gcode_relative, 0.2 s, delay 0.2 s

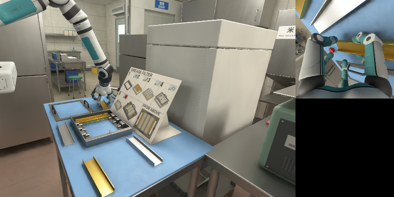R 595 175 35, 8 52 -85, -98 -12 -16, 70, tips 0 -43 147, 42 -14 147, 25 36 147, -25 35 146, -41 -13 146. Base. Camera 221 -859 408, 56 77 -32, 82 -58 4

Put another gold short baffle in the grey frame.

G91 G1 X-2.6 Y-0.7 Z27.9 A0.3 B-0.2 C-0.5 S68.5
M100 (index) -1.2 0.7 -0.8
M100 (middle) -1.0 -0.9 -1.0
